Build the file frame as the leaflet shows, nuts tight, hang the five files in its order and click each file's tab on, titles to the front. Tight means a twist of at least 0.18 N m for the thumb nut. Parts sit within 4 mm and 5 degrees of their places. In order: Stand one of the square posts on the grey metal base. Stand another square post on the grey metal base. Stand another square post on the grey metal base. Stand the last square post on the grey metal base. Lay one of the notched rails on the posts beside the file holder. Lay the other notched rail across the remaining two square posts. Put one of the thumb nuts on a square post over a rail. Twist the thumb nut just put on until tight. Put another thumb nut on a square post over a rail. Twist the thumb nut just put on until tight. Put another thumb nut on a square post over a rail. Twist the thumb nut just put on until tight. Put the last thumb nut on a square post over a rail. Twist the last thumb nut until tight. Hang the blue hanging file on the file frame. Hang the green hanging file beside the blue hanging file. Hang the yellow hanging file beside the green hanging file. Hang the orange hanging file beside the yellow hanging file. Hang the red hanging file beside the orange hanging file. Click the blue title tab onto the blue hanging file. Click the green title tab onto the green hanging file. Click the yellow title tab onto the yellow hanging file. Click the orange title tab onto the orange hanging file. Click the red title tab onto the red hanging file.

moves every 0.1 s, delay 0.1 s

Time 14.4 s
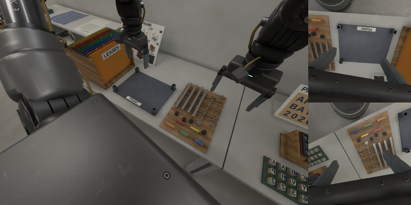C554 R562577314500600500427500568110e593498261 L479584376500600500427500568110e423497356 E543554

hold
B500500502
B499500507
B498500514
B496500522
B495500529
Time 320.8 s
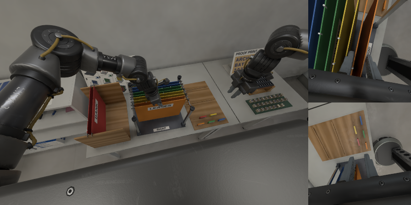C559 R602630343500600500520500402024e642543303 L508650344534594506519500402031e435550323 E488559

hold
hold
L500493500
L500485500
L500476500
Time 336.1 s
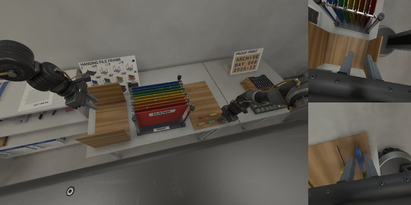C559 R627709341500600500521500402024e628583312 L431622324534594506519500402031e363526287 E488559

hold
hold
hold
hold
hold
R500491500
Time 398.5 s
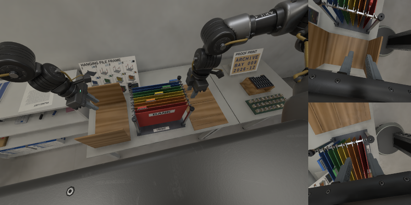C559 R552625343500600500519500402040e606531336 L431623324534594506519500402031e363527288 E488559

R556497509e548501469
R556498509e546505467
R555497510e541506467
R546498508e530505473
R535498506e520503480
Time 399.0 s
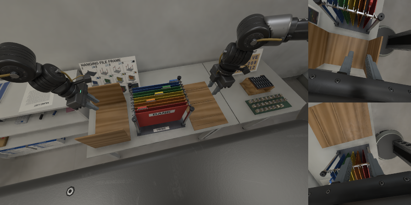C559 R580624348500600500519500402040e628533320 L430623324534594506519500402031e362527288 E488559

R519499503e512501488
hold
hold
R499500500
hold
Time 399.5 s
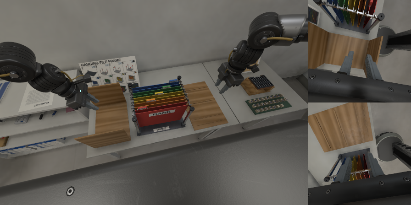C559 R584623348500600500519500402040e631533317 L431623324534594506519500402031e363527288 E488559

hold
hold
hold
hold
hold
hold
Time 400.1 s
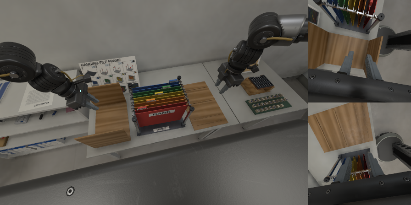C559 R584623348500600500519500402040e631533317 L431623324534594506519500402031e363527288 E488559

hold
hold
hold
hold
hold
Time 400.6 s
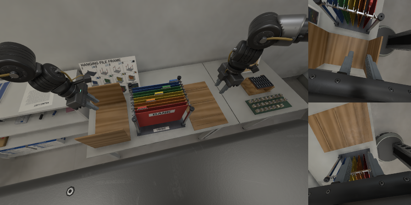C559 R584623348500600500519500402040e631533317 L431623324534594506519500402031e363527288 E488559

hold
hold
hold
hold
hold
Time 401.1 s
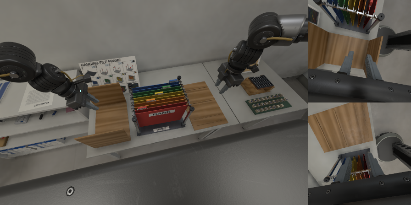C559 R584623348500600500519500402040e631533317 L431623324534594506519500402031e363527288 E488559

done
